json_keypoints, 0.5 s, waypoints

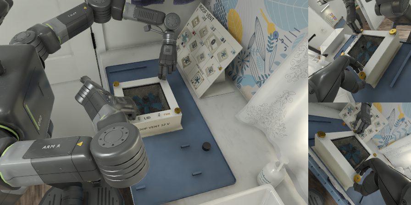R 322 49 117, 0 -1 -100, 89 45 -1, 29, tips 15 25 124, 24 69 125, 7 69 125, -10 40 66, -21 39 59. L 503 289 119, 0 0 -100, 26 96 0, 30, tips 15 -24 124, 23 -69 125, 6 -69 125, -10 -40 66, -22 -39 60. Base. Camera 354 -525 822, 9 67 -74, 99 -12 2
{"right": {"points": [322.0, 49.8, 237.5, 299.6, 37.5, 117.6, 343.9, 59.6, 117.3], "thumb": [15.2, 24.7, 123.8], "index": [23.7, 69.2, 125.3], "middle": [6.6, 69.3, 125.4], "ring": [-9.8, 40.3, 65.9], "little": [-21.0, 39.1, 59.2]}, "left": {"points": [503.4, 288.3, 238.5, 510.0, 312.6, 118.6, 496.8, 264.4, 118.5], "thumb": [15.3, -24.4, 124.1], "index": [23.4, -69.4, 125.3], "middle": [5.7, -69.4, 125.2], "ring": [-9.7, -40.1, 65.6], "little": [-21.6, -39.1, 59.6]}, "base": [0.0, 0.0, 0.000]}

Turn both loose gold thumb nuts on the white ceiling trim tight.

{"right": {"points": [322.8, 48.1, 238.1, 316.7, 23.2, 118.3, 329.2, 71.1, 117.9], "thumb": [15.3, 24.5, 123.8], "index": [23.7, 68.5, 125.2], "middle": [6.6, 69.3, 125.3], "ring": [-9.9, 40.2, 65.8], "little": [-20.7, 39.1, 59.2]}, "left": {"points": [501.4, 288.2, 239.2, 489.5, 309.5, 119.1, 514.6, 266.1, 119.3], "thumb": [15.5, -24.6, 124.1], "index": [23.4, -69.3, 125.3], "middle": [5.7, -69.1, 125.2], "ring": [-9.9, -40.2, 65.5], "little": [-21.4, -39.0, 59.7]}}
